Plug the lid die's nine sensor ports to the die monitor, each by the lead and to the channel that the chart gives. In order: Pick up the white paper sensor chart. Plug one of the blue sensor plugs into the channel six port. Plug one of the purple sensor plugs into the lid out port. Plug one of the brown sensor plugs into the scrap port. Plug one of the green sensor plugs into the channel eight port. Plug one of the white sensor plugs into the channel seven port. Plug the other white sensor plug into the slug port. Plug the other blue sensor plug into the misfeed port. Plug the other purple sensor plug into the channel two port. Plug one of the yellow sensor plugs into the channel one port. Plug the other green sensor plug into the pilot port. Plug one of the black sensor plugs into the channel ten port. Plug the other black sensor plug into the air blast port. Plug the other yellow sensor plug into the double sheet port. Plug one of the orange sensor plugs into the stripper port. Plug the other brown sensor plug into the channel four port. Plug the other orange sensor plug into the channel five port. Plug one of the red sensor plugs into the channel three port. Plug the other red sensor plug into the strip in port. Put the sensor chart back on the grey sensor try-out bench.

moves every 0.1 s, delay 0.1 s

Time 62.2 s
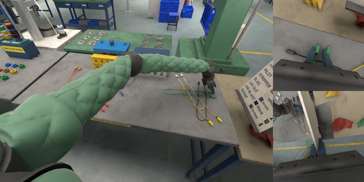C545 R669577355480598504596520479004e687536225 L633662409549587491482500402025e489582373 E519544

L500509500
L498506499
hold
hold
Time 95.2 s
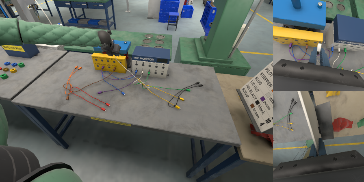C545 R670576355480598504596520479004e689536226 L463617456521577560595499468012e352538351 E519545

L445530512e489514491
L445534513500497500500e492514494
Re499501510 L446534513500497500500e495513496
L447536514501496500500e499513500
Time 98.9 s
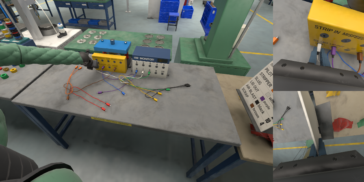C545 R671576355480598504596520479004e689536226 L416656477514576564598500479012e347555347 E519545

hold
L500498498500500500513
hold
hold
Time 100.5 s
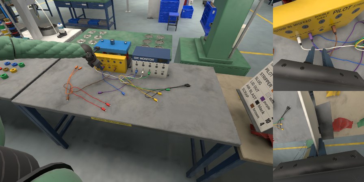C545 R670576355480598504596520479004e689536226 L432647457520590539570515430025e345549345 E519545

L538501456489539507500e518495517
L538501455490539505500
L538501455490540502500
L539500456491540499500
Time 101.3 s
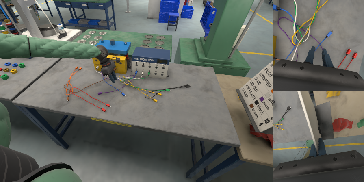C545 R670577355480598505596520479004e689536225 L463651421530594486466497406025e354550353 E519544

L529520466494534488500
L521521475496527489500
L512520483497518492500
L505511491498509495500
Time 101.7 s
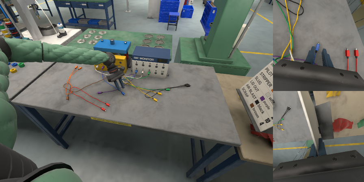C545 R670576355480598505596520479004e689537225 L474658409533588465428499430025e361556359 E519545

L501504496499504498500
hold
hold
hold
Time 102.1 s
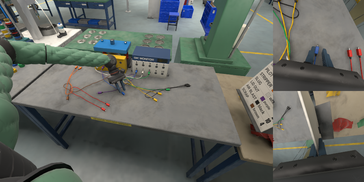C545 R670576355480598504596520479004e689537225 L475660407533586462425500434025e363559360 E519545

L499505501501498500500
L499511503
L498514502500498500500e512508508
L498513501500499500500e512506508
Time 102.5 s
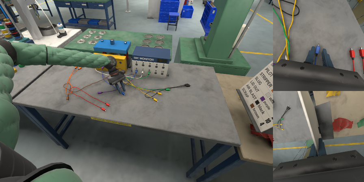C545 R670576355480598504596520479004e689537226 L475663408534587463426500433025e363560360 E519545

L498508500
hold
hold
L499498498500500500497
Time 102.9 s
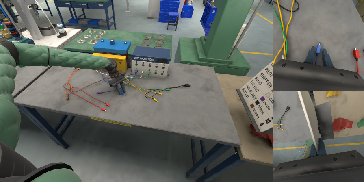C545 R670576355480598504596520479004e689537225 L475666409534587463426500432025e364561361 E519545

L499499499
hold
L499499499500500500497
hold
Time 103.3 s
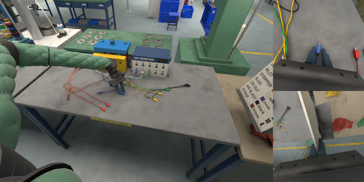C545 R670576355480598504596520479004e689537225 L475666409534587463426500432019e364561361 E519545

L499499499501500500497
hold
L499498499500500500497
hold
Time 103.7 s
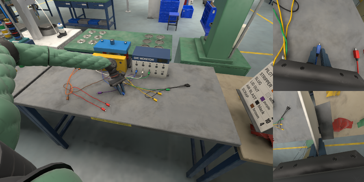C545 R670576355480598504596520479004e689537225 L475667408534587464426500432013e364561361 E519545

L499499500500500500497
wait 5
L498498499
hold
hold
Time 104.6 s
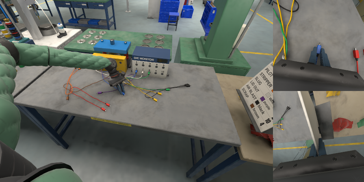C545 R670576355480598504596520479004e689537225 L475666409533587464426500432013e364561361 E519545

hold
L496493502500496501494
L493485506501490502494
L487473514502480504494
Re498500510 L482466521503472505500e485482489
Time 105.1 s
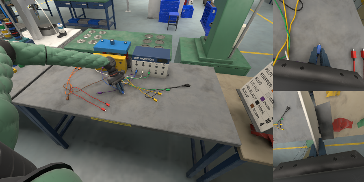C545 R670576355480598504596520479004e689537225 L473663410535588467433499426012e362560360 E519545

L476465529503464504500e482481486
L471469535502459503500e481484484
L467477539502457502500e484489486
Re498499510 L465483542501455502500e489491490
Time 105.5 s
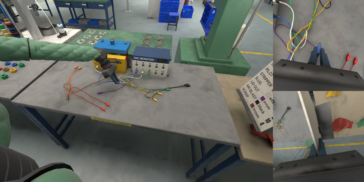C545 R670576355480598505596520479004e689536225 L463650423541591491479499402012e353552352 E519545

L466488542501456501500e494492494
Re499504511 L465490544501455500500e499493498
L465491543502456500500e502493502
L465493542502457500500e507492506
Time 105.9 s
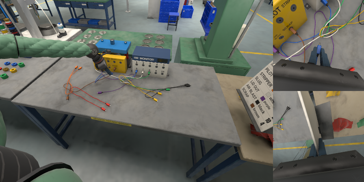C545 R670576355481598504596520479004e689536226 L450645441538591517541500409012e347548347 E519545

L465492542503456499500e509493508
L465492543504456498500e509505509
L466492542505459497500e509510510
L469496537505465497500e512507512
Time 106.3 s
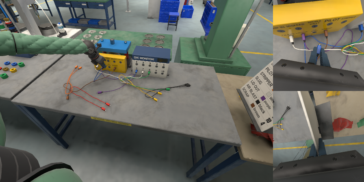C545 R670575355480598505596520479004e689536226 L436642459522589539586501449012e347545346 E519545

L477497528505476497500
L485498519504485498500
L493498509502493499500
hold
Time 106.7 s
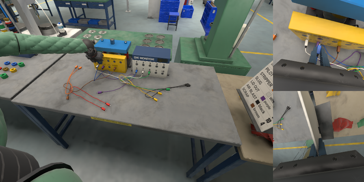C545 R670575355480598504596520479004e689536226 L428641470512586549598499478012e348547348 E519545

hold
L500498498
hold
hold
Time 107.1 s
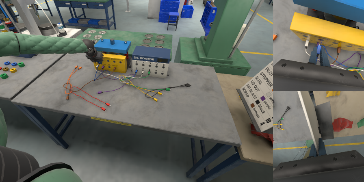C545 R670575355480598504596520479004e689536226 L428641470511586550598500478012e349547348 E519545

L500499499
hold
hold
L500498498
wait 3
L500498502500499500500
L501498505500499501500
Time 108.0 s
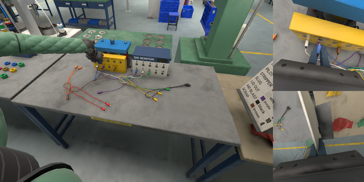C545 R670575355480598504596520479004e689536226 L428641470511586550598500478012e349547348 E519545

L502498508
L502498509
L501498510
L502498510
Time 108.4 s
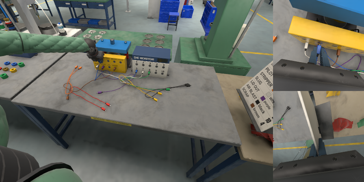C545 R670575355480598504596520479004e689536226 L429641473510586549598500479012e351547351 E519545

L501498508
hold
hold
hold
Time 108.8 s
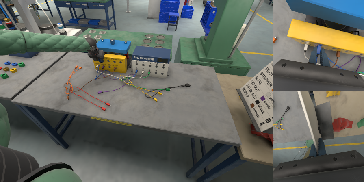C545 R670575355480598504596520479004e689536226 L429641476510587548598500479012e353547353 E519545

L499498500
L499498497
hold
hold
L500498497
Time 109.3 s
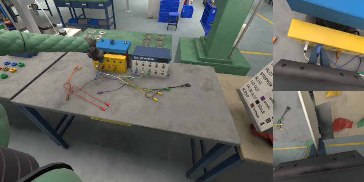C545 R670576355480598504596520479004e689536226 L429641475510586550598501479012e352548351 E519545

hold
L500498497500500500513
hold
hold
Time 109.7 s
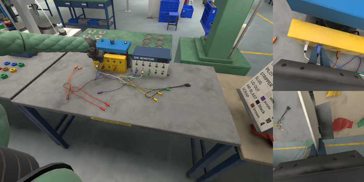C545 R670575355480598504596520479004e689536225 L429641475510586550598500479012e352548351 E519545

hold
L499498498
L500493494499497499500
L500486487497492498500e504493503
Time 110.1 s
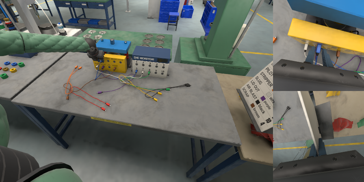C545 R670575355480598504596520479004e689536226 L429641474510586550598500479025e352548351 E519545

L501480473494483498500
L501478460491473497500
L502486449489465497500
L502496444489460498500e504496504
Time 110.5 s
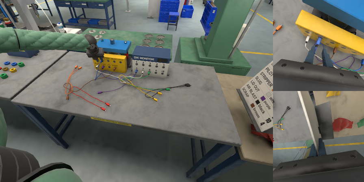C545 R670575355480598504596520479004e689536225 L429635464502590544600496502025e349544348 E519545

L503504441491457499500e508495507
L502508441493456501500
L502513441495455503500
L503515442497455505500e515503515
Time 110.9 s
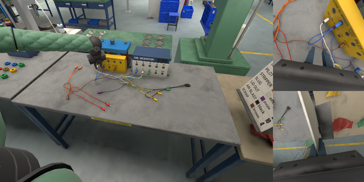C545 R670575355480598504596520479004e689536226 L430635442483594528582498557025e348543348 E519545

L503524446500456508500e522504521
L503533449502457509500e527509525
L503541458503463510500e529517526
L504541468503470509500e529518525
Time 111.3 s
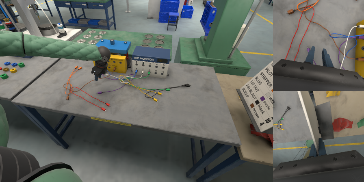C545 R670576355480598504596520479004e689537226 L432645420462592511533503594025e353546352 E519545

L503534477503478507500e527516522
L501522485503486504500
L499509493501493502500
L498504496
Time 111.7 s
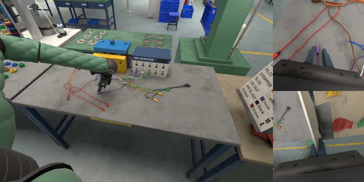C545 R670577355480598504596520479004e689537225 L433660410451587500500500600025e360551358 E519545

L499498499500500500500
hold
L499500500500501500505
Re498500510 L498506502500503500500e505510504
